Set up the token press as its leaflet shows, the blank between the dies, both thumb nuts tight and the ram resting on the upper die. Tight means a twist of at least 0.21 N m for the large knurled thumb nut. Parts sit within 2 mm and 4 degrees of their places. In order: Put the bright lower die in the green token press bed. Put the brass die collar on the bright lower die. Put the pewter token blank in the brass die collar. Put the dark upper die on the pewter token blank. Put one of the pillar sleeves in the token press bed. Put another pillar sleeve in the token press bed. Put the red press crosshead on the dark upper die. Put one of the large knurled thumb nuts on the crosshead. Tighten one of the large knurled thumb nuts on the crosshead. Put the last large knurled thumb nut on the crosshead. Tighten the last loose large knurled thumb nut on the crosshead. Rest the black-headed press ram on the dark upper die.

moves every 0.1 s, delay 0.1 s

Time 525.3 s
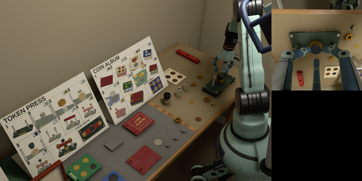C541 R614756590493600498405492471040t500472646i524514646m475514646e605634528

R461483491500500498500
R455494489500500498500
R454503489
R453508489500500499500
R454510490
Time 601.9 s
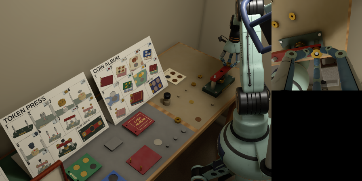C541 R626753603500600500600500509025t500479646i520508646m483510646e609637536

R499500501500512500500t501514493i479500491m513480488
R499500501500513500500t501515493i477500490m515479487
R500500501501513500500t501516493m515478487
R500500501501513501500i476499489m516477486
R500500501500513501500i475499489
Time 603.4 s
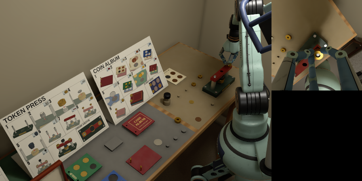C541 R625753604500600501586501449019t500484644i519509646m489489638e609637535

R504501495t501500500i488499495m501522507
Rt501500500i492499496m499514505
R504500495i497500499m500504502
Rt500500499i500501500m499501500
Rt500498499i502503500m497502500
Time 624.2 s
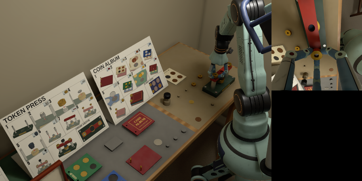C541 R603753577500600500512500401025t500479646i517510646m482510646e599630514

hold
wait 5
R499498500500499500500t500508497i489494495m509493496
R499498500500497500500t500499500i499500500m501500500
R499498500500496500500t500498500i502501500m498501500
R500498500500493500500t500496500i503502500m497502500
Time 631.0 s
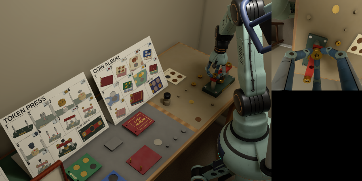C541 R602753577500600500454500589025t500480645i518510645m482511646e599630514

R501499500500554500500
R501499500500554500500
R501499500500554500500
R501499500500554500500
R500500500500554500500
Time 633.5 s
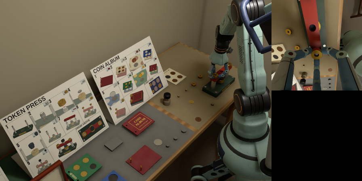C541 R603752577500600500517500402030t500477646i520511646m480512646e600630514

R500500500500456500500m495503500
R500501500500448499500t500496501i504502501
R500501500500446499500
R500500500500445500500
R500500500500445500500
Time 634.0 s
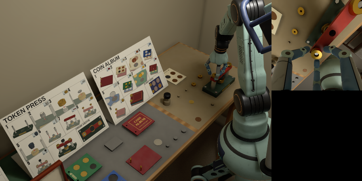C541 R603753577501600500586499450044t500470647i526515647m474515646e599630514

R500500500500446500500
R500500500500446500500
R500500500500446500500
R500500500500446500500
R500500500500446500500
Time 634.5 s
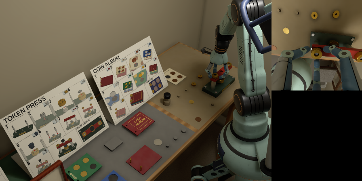C541 R602752577500600500587500549044t500470647i526515647m474515646e600630514

R500500500500446500500
R500500500500446500500
R500500500500446499500
R500500500500445499500
R500500500500445500500
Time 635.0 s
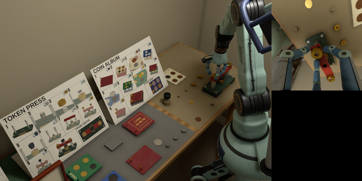C541 R603752577500600500503500600044t500470647i526515647m474515646e600630514

R500500500500445500500
R500500500500445499500
R500500500500446499500
R500500500500446500500
R500500500500445500500
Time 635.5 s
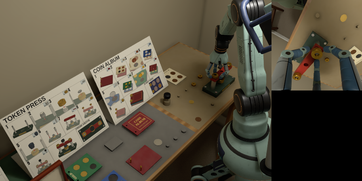C541 R602752577500600500415500553044t500470647i526515647m474515646e600630514

R500500500500446500500
R500500500500446499500
R500500500500446499500
R500500500500446500500
R500500500500445500500
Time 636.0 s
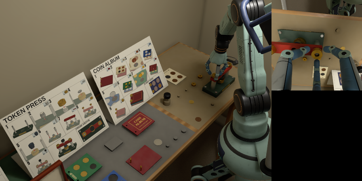C541 R602752577500600500411500454044t500470647i526515647m474515646e600630514

R500500500500445500500
R500500500500449500500
R500500500500469500500
hold
hold
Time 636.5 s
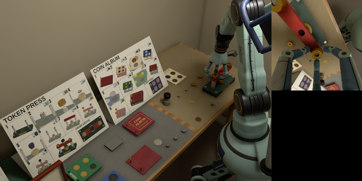C541 R602752577500600500472499404044t500470647i526515647m474515646e600630514

hold
R500500499500502500500t500505500i495497500m508495501
R500500499500503500500
R499500500500503500500t500505500m504497500
R499500500500503500500t500505500i495497500m504498500
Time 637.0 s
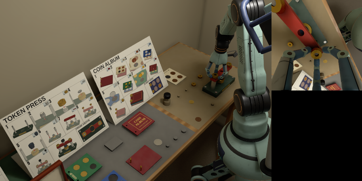C541 R602752577500600500469500405034t500474647i522513647m480512647e600630514

R500500500500503500500t500501500i499499500m502499499
R501500500500507500500t500506498i492496497m509495497
R500500500500525500500t500513494i484491491m518489490
R500500500500544500500t500516492i480489488m522487487
R500500500500552500500t500513494i484491491m518488489
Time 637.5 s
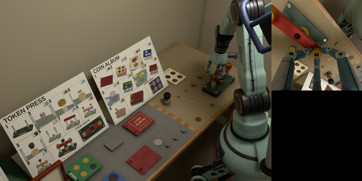C541 R602753577500600500443500418026t500478646i518510646m483511646e600630514

R501500500500554500500t500515493i481491490m520487488
R501499500500554500500t500517492i478489488m523485486
R500499500500555500500t500518491i477488486m524484484
R500500500500554500500
R501499499500554500500
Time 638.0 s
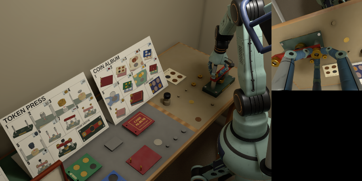C541 R602753577500600500400500506025t500479646i518509645m483511646e599630514

R501499499500555501500
R500500499500555501500
R500499499500555500500
R500499499499555500500
R500499499500554501500
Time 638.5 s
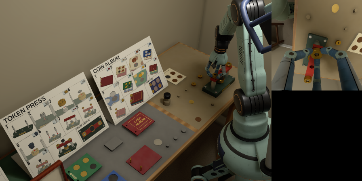C541 R602753577501600500456500590025t500479645i518510645m483511646e599630514

R500499499500554501500
R500499499500554501500i476489487m524483484
R500499499500555500500
R500499499500554500500
R499499499500554501500
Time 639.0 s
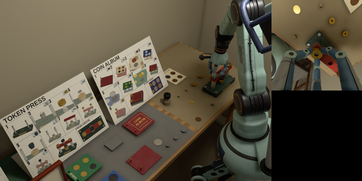C541 R602753577500600500554500584025t500479645i518510646m483511646e599630514

R499499500500555501500
R500499500500555500500
R499499500500554500500
R499499500500555500500
R500499500500555501500
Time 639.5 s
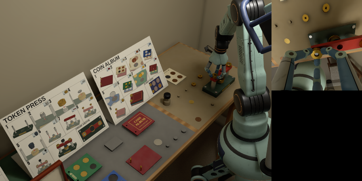C541 R602753577500600500600500496025t500479645i518510646m483511646e599630514

R500499500500554501500
R500499500500555500500
R499499500500555500500
R499499500500553500500
R500499500500551500500
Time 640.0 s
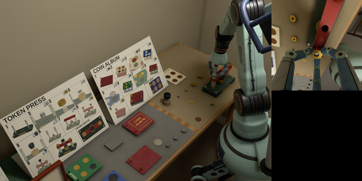C541 R602753577500600500547500412025t500479645i518510646m483511646e599630514

R500499500500531500500
R500499500500511500500
Rt500515493i480491488m521484486
Rt500511496i484493492m517486490
hold
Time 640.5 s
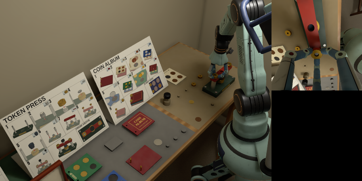C541 R602753577500600500511500401025t500479646i518510646m483510646e599630514

Rt500512495
R500499501500499500500t500506497i492497496m509493495
R500499501500498500500t500501500i500500501m501500500
R500499500501497500500t500498500i502501500m499501500
R500499500501496500500t500496500i503502500m497502500
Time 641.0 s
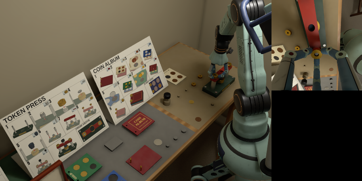C541 R602753577500600500513500401028t500478646i519511646m481511647e599630514

R500499500500485500500t500493499i506503499m493504499
R500500500499464500500t500493500i507503500m492505499
R500500500500450500500t500496501m495503500
R500500500500446500500t500499501i503501501
R500500500500446499500
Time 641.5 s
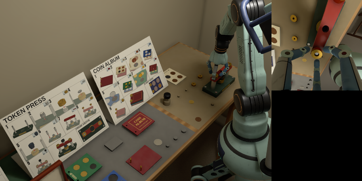C541 R602752577500600500566500425044t500470647i526514646m474515646e600630514

R500500500500446499500
R500500500500445500500
R500500500500445500500
R500500500500445500500
R500500500500445500500
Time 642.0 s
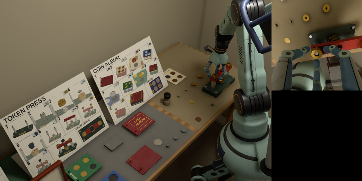C541 R602752577500600500598500519044t500470647i526515647m474515647e599630514

R500500500500446500500
R500500500500446500500
R500500500500445500500
R500500500500446500500
R500500500500446499500
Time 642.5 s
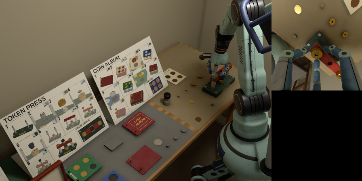C541 R602752577500600500534500594044t500470647i526515647m474515647e600630514

R500500500500445499500
R500500500500445500500
R500500500500445500500
R500500500500445499500
R500500500500445499500
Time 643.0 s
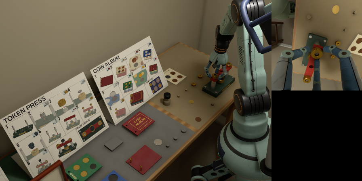C541 R602752577500600500436500576044t500470647i526515647m474515647e600630514

R500500500500445500500
R500500500500446500500
R500500500500446499500
R500500500500445499500
R500500500500446500500
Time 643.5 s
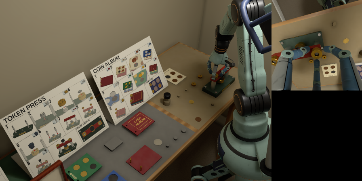C541 R602752577500600500401500483044t500470647i526515647m474515647e600630514

R500500500500445500500
R500500500500445499500
R500500500500446499500
R500500500500458500500
R500500500500480500500
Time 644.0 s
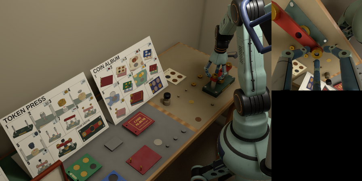C541 R602752577500600500463500407044t500470647i526515647m474515647e599630514

hold
hold
R500500500500502500500t500505500i495498500m505497500
R500500500500503500500m509495500
R500500500500503500500t500505500i495498500m504497500
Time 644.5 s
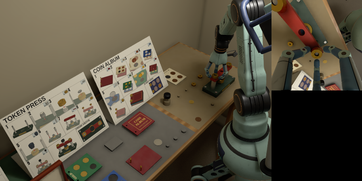C541 R602752577500600500470500404040t500473647i524514647m476514647e599630514

R500500500500503500500t500505500i495497500m505497500
R500500500500504500500t500503500i498498500m501499500
R500500500500507500500t500506498i493496497m508495497
R500500500500524501500t500511495i486492493m516491492
R500500500500542501500t500513494i483491491m518489491
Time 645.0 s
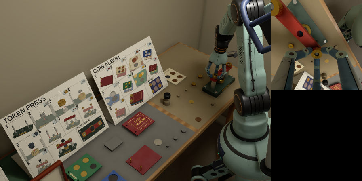C541 R602752577500600500458500409028t500478647i519511646m482511647e599630514

R500500499500549500500t500513494m517489491
R500500499500551500500t500514493i481491490m518488489
R500500500500552500500t500516493i480490489m520487488
R500500500500551500500t500517492i479490488m521487487
R500500499500551500500i478489488m522486487
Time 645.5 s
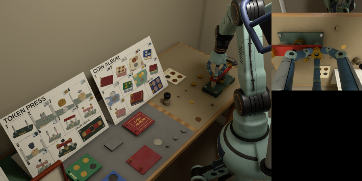C541 R602753577500600500402500480025t500479646i518510646m483510646e599630514

R500500499500552501500
R500500499500552501500
R500500499499552500500
R500500500499552500500i480489488
R500500500500551501500
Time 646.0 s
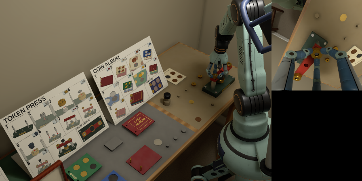C541 R602753577500600500429501570025t500479646i518510646m482510646e599630514

R500500499500552501500
R500500499500552500500t500516492i480490489m521487487
R500500499500551500500
R500500499500551500500
R500500500500551501500
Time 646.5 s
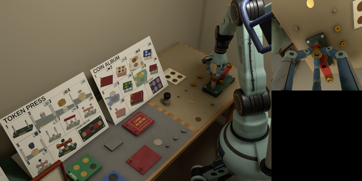C541 R602753577500600500518500598025t500480646i518510646m483511646e599630514

R500500500500552501500i479489488m521485486
R500500500500551500500
R499500500500551500500
R499500500500551500500
R500500500500548500500t500517492i478489487m522485486
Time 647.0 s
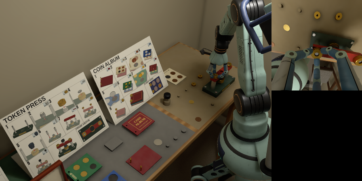C541 R602753577500600500592500539025t500479646i518510646m483510646e599630514

R500500500500530500500
hold
hold
hold
R500499500500498500500t500509496i488494495m511492494
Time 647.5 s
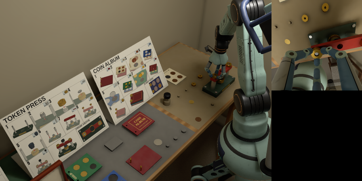C541 R602753577500600500600500504025t500479646i518510646m483510646e599630514

R500499500500497500500t500500499i499500500m501500500
R500500500500497500500t500498500i502501500m498501500
R500500500500494500500t500496500i504502500m497502500
R500500500500479500500t500493501i506503500m493504500
R500500500500467500500t500493500i506504500m492504500
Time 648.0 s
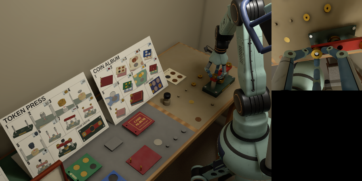C541 R602753577500600500599500515031t500476646i521511646m480512646e599630514

R500500500500476500500t500496500m495503500
Ri502502500
hold
hold
R500500500500502500500t500510500i491495500m508495500
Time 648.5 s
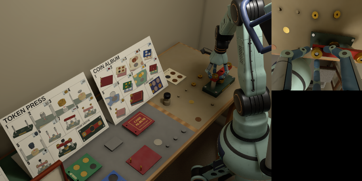C541 R602753577500600500591500542044t500470646i526515646m474515646e599630514

R500500500500503500500t500504499i494497498m506496498
R500500500500503500500t500502500i497498500m503498500
R500500500500503500500t500504500i497498500m503498500
R500500500500504500500t500503501i498499501m502499501
R500500500500506500500i497498501m503498501
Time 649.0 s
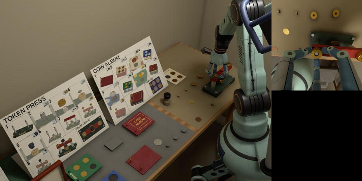C541 R602753577500600500593500537031t500477646i520512646m480512646e599630514

R500500500500518500500t500503499i495497498m505497498
R500500500500531500500t500511494i485492492m514491492
R500501500500537500500t500518491i477488486m522486486
R500500500500537500500
R500499500500532500500t500517492i477490487m520485487
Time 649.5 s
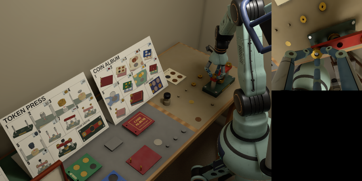C541 R602753577500600500599500489025t500479645i519509645m484512645e599630514

R500499500501525500500i476491486
R500499500501519500500t500518491i475492486m518484487
R500499501500514500500m518483487
R500499501500512500500
R500499500500511500500i474494486m517481487
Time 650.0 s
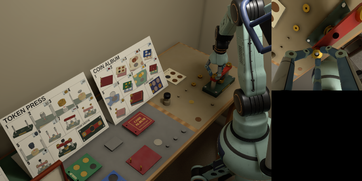C541 R602753577500600500588500452025t500479645i520507645m485513645e599630514

R501499500500512500500
R501499501500512500500i473495486m515480487
R500499500500512500500
R500499500500512500500i473496486m515478487
R501499500500513500500
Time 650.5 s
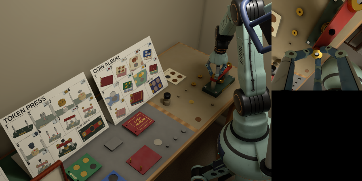C541 R602753577500600500576500435025t500479645i520506645m486514645e599630514

R501499500500513500500i472497486m514477487
R501499500500512500500
R501499500500512500500t501518491i471499486m513476487
R500499500500513500500t501518491i472500486m514474486
R499499499500513500500t501518491i473502487
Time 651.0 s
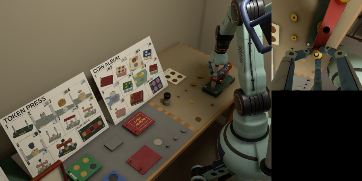C541 R603753577500600500560500420025t500479645i518505645m484514645e600630514

R499499499500512500500t501518491m514472485
R499499499500512500500t501518491i473504488m513471485
R498499499500513500500
R498499499500513500500
R498500500500513500500t501519491i479496489m512470485
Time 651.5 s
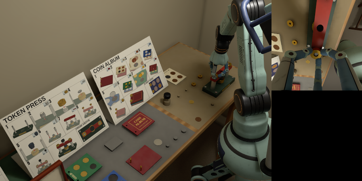C541 R603753577500600500541500409025t500478646i514512645m485515645e600630514

R498500500500513500500
R498499500500513500500
R499499501500512500500t501520490i485491491m511471486
R500500502500508500500t501520490i486486491m515479487
Rt501520490i492482493m517488489
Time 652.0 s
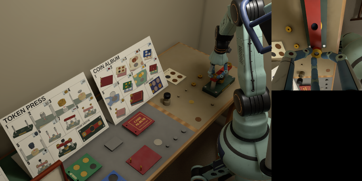C541 R602753577500600500521500402025t500479646i507519642m481496642e599630514

Ri492477492m512506498
R501500499t500516492i494474492m505516505
Rt500512494i494481494m501510504
R502500499t500504498i497494498m500503501
R502499499t500499500i500501500m499500500
Rt500497500i503501500m497501500
Rt500495500i505502500m496503500
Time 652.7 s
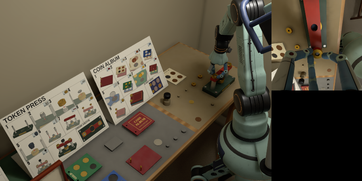C541 R602753577500600500520500402025t500479645i507521643m487487638e599630514

R500500499t500492500i511502502m488514505
Rt500493501i513497503m486523508
Rt500497501i511496503m485525509
Ri508494502m493519506
R498495499500499500500t500496500i509498501m496511502
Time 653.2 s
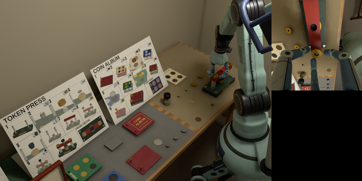C541 R602752577500600500520500402041t500470646i520520645m473507644e599630514

R495486498m500504500
R485482495500495500500t500496500i506500500
R472486490500489500500
R462493486499486500500
R456498484499484500500
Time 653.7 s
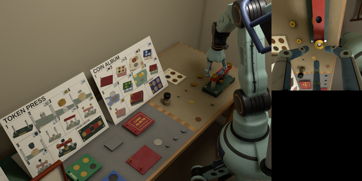C541 R595746575500600501529500404051t500467646i529517646m470516646e599628507

R454499484500483501500
R454500483500482501500
R453501483499482501500
R452502483499482501500
R453503483500483501500
